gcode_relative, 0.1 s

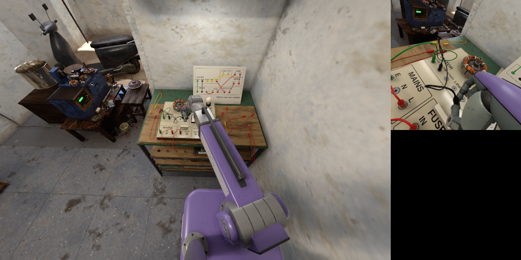R 604 276 970, -26 12 -96, 90 39 -19, 0, tips 18 37 104, 19 58 104, 7 32 70, -8 28 64, -17 31 56. Base. Head 2 55. Camera 28 175 1666, 58 2 -82, 4 -100 0

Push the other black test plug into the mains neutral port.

G91 G1 X-8.7 Y16.2 Z1.2 A4.1 B2.2 C3.6 S0.0
